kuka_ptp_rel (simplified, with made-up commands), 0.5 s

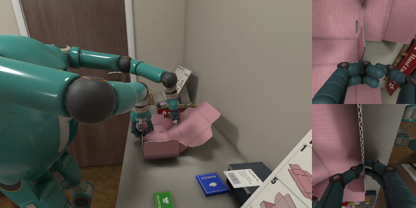R joints 81 38 -80 100 81 -62 -103, 416 15 48, 1 30 -95, -100 -2 -1, 0, tips 0 -7 144, 12 7 146, -12 7 145. L joints 85 29 -77 62 71 -83 -36, 590 114 56, 16 18 -97, -3 98 18, 0, tips 0 31 129, 12 20 99, -12 17 103. Torso joints 482. Base. Camera 430 -646 425, 8 94 -33, 100 -9 -2

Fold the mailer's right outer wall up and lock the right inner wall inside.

L: PTP_REL {A1 -1.78, A2 3.21, A3 -0.20, A4 9.49, A5 -1.44, A6 -1.20, A7 5.98}
L: SET_index({index_x 0.0, index_y -0.5, index_z -2.1})
